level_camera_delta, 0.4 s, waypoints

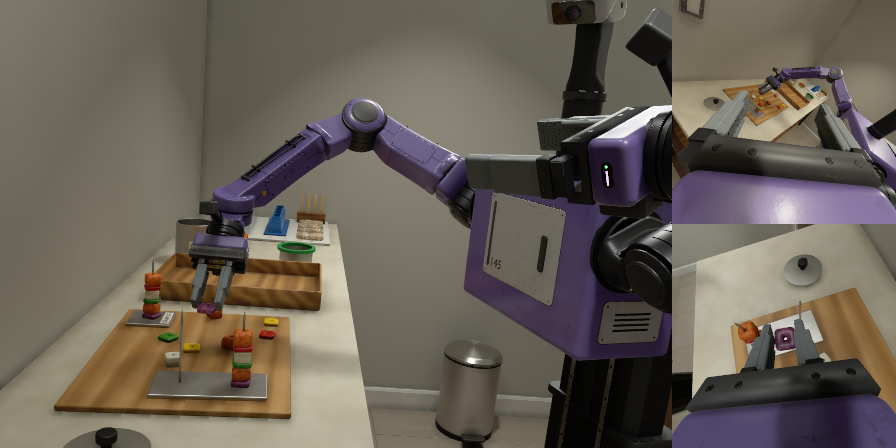R -191 331 965, -4 65 -76, -100 0 5, 30. L 164 22 526, -59 9 80, 74 -33 59, 94. Base. Camera 481, 2 19 98, 100 -8 0

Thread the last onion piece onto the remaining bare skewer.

R470472454500482500497 L500500500 B500500500
